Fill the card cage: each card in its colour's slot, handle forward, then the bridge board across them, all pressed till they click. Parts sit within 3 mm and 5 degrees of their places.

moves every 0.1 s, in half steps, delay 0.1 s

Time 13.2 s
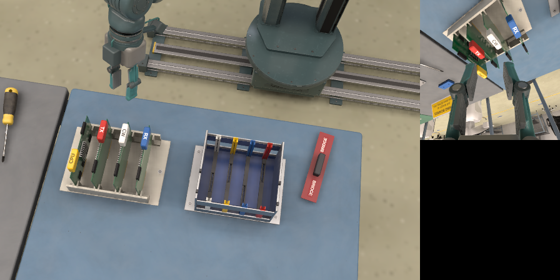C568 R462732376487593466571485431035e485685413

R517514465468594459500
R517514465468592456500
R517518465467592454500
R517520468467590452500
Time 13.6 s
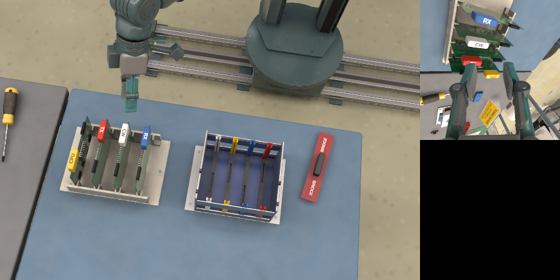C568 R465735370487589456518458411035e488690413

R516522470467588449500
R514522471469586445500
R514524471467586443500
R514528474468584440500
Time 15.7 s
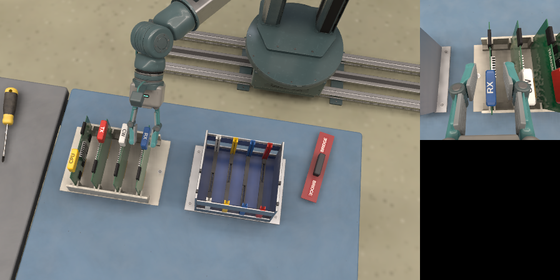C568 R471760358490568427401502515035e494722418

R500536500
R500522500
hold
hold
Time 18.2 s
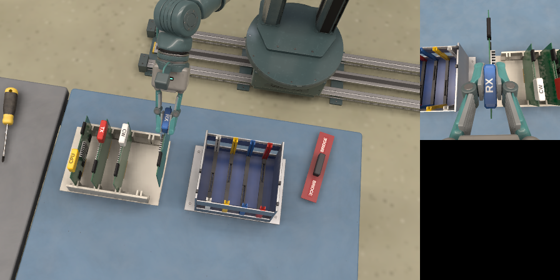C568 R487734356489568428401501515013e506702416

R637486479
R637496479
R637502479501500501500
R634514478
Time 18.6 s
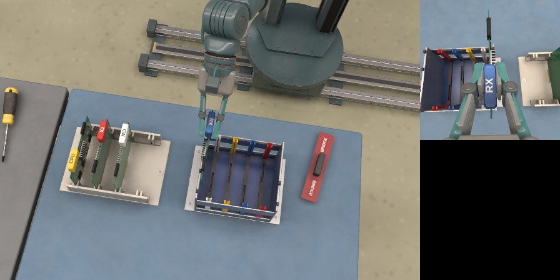C568 R511732352489568428401500516013e527699414

R627526479
R600540485500498500500
R567546491
R534536496
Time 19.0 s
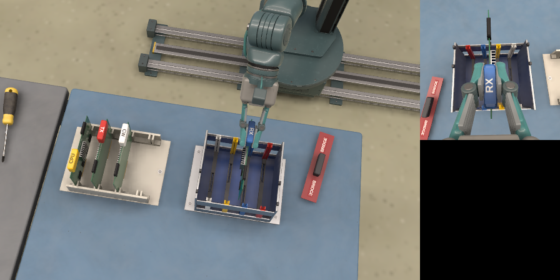C568 R531737349488568428401499515013e547702412

hold
R504506499
hold
hold
hold
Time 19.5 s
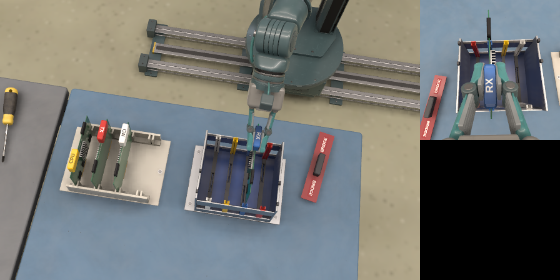C568 R534740348489568428401500515013e550706412

R500502503
R501504504
R501508504
R503510503
R501512501
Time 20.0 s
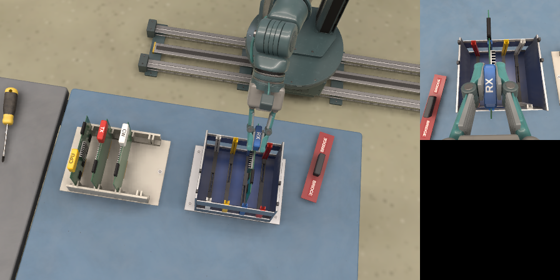C568 R534741349489568428401500515013e550707412

R500514500
R500514500
R500512500
hold
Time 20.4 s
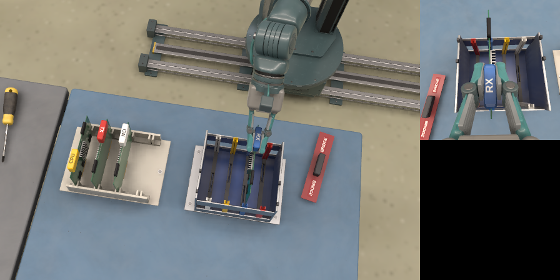C568 R534743349489568428401500515013e551709412

hold
hold
R500508500
R500520500
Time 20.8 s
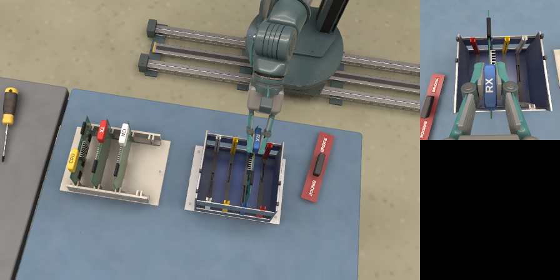C568 R534744349489568428401500515013e551710412

R500538500
R500552500
R501566501
R500570500
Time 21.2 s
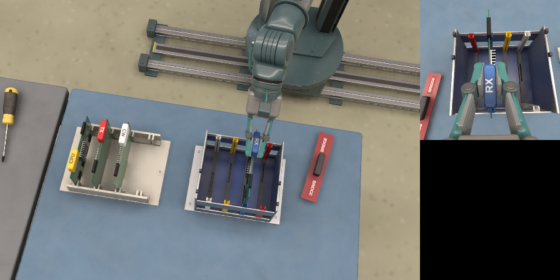C568 R534751349489568428401500515013e551714412

R499566499
R499560499
R500548500
R500540500
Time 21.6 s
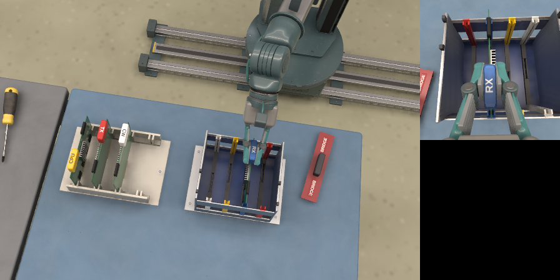C568 R534762348489568428401500515013e551724412

R500532500
R500530500
R500530500
R499536499
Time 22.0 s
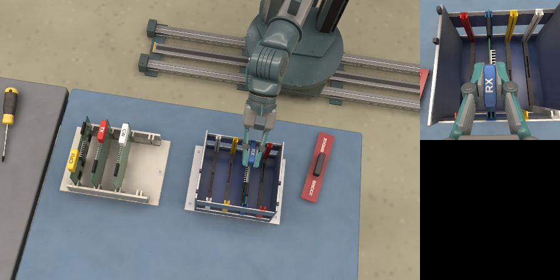C568 R534766349489567427401500515013e551729412

R499536499
R499532499
R500516497507500499500
R500500497
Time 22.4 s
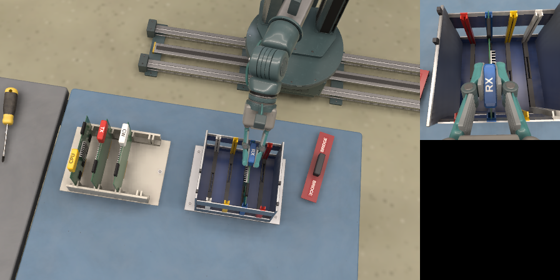C568 R534766349488566426401500515013e551730413

R499496499
R500496500
hold
hold
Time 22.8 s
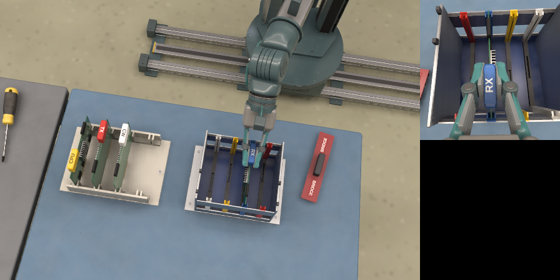C568 R534766348489568427401500515013e551729413

R500498500501500499510
hold
hold
hold
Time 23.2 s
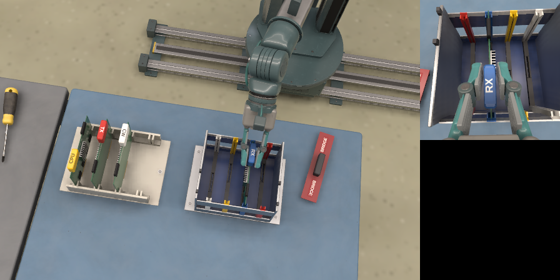C568 R534765348489568427401500515023e551728412

hold
hold
R500476500
R499450501
R491428502
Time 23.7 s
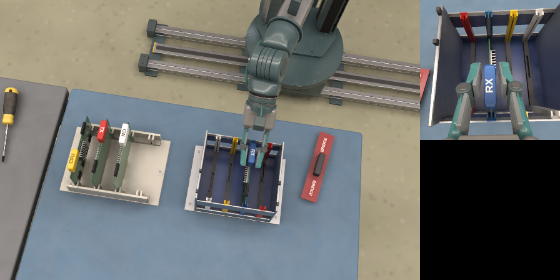C568 R534765348489568428401500515023e551727412

R477424505500500500513
R442434507
R404450514
R379468518
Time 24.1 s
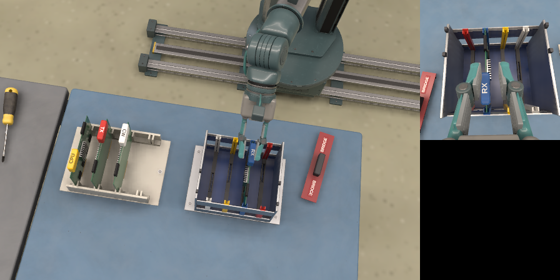C568 R530753349489568428401500515025e547717412

R367480520
R366488522497500500500
R363494522
R363496521
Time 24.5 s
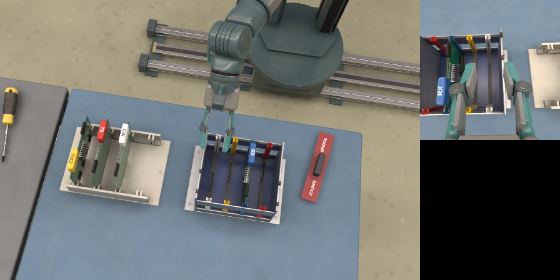C568 R509748352489568428401500515036e528713414

R363500521
R363502521
R363506521
R364512520499500499500
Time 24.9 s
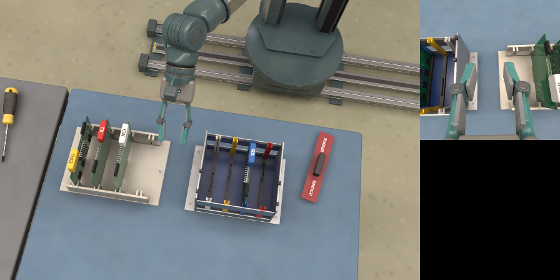C568 R485748356489567427401501515036e507713417

R370522520
R396532516
R426538513
R460530507
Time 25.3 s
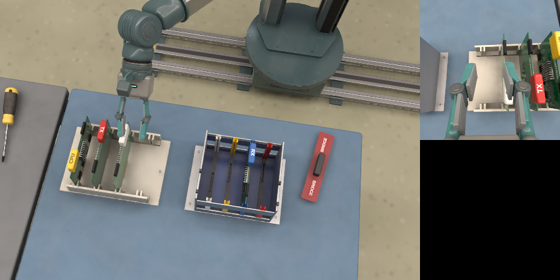C568 R463751359490567427401502515036e486716419

hold
hold
hold
hold
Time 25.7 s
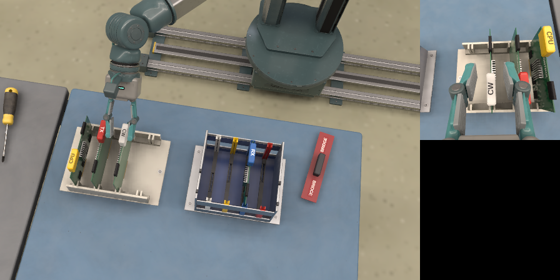C568 R458755360490567427401501515036e482719419

R500518500
R500534500500502500500
R500550500
R501552499
R500546500
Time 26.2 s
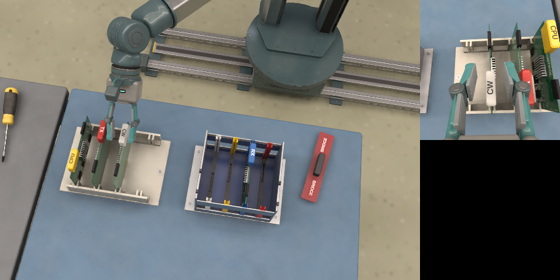C568 R458759360489567427401501516036e482723419

R500536500
R500520500
R500508500
hold
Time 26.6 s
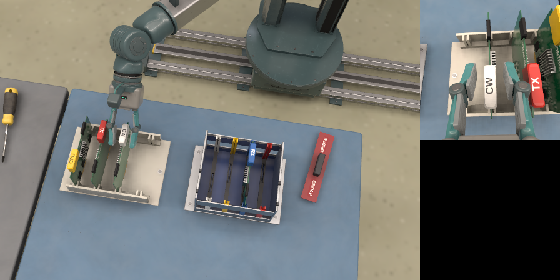C568 R458766360489567427401502516036e482729419

R500502500500500500464
hold
hold
hold
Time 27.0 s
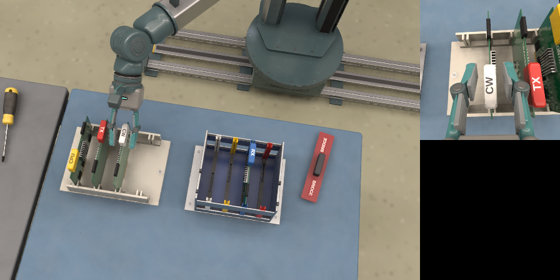C568 R458766360489567427401501516030e482729419

hold
hold
hold
hold
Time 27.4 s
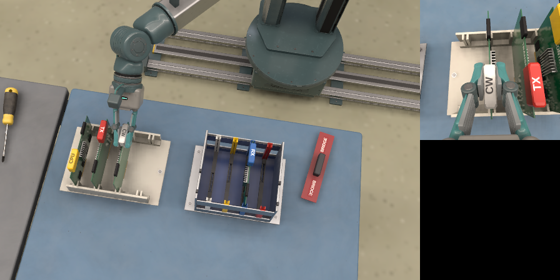C568 R458766360489567427401501516013e482729419

R500476500
R500454500
R500432500
R503420500
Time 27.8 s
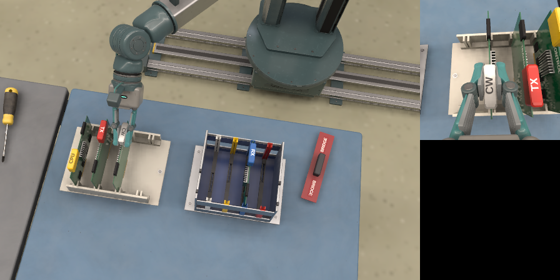C568 R458763360489567427401502516013e482726419

R510408499
R521396497
R546396494
R569406489
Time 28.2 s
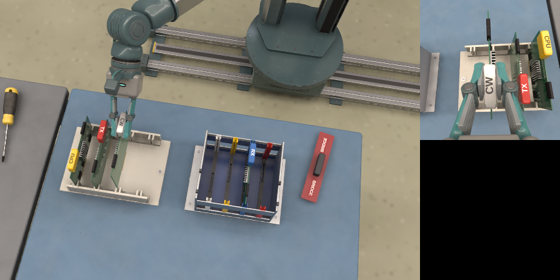C568 R460748360489567427401501516013e483713419

R594424485499500501500
R611446483
R621466482
R626482481
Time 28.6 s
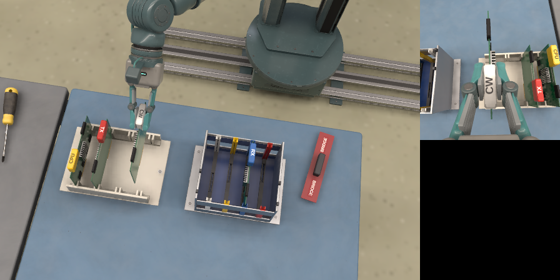C568 R474734358489567427401501516013e497701417

R627494479500500500500
R627504479
R626516481
R617528483
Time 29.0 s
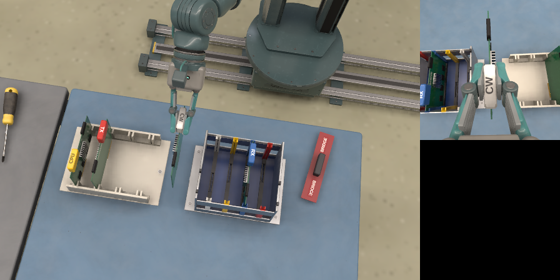C568 R495732354488567427401501516013e516700415

R588540487
R557546492
R526534496
R511518498
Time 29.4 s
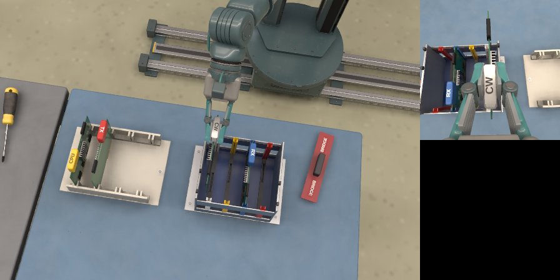C568 R512738352488567427401501516013e531705414

hold
R501502501501500501500
hold
hold
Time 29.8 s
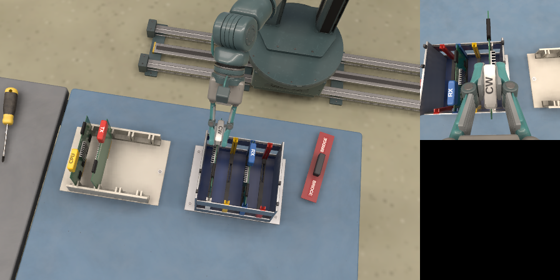C568 R513741351488567427401501516013e533707414

hold
R500500500499500501500
R500504503
R500508503
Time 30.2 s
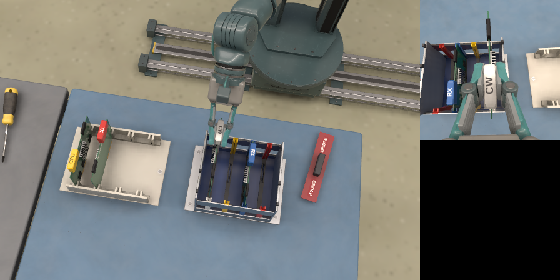C568 R513741352488567427401500516013e533707414

R500510503
R500512503
R500514500
R500514500
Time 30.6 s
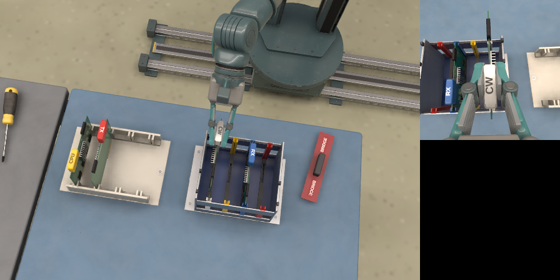C568 R513743352488567427401500516013e533709415

R500510500
hold
hold
hold
R500508500
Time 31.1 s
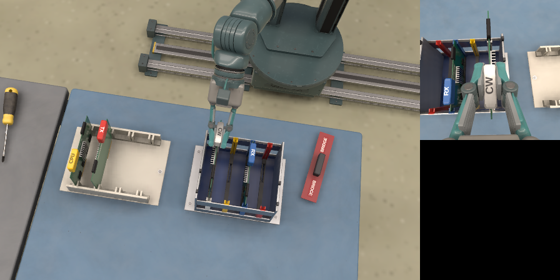C568 R513744352488567427401499516013e533711415

R500518500
R500536500
R500552500
R500568500
